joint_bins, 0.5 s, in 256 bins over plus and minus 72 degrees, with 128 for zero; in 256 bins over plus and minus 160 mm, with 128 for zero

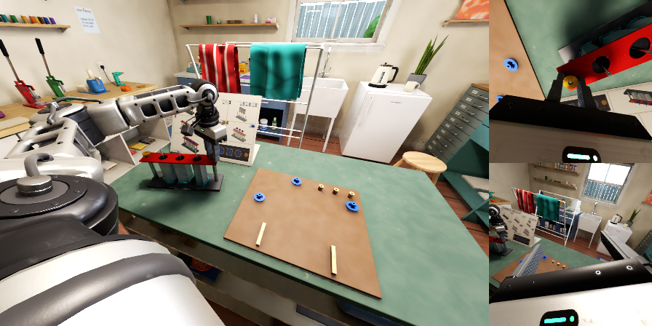R joints 52 57 -2 138 -102 63 2, 394 -161 457, 74 66 -7, 63 -66 40, 110. L joints 68 82 -63 101 -92 95 -164, 387 448 134, 0 0 -100, 3 100 0, 26. Torso joints 437. Base. Head 41 38. Camera 105 57 464, 60 52 -61, 66 -75 0

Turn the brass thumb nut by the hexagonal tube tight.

128 128 128 128 128 128 128 255 128 128 128 128 128 129 128 88 128 128 128 128 128 128
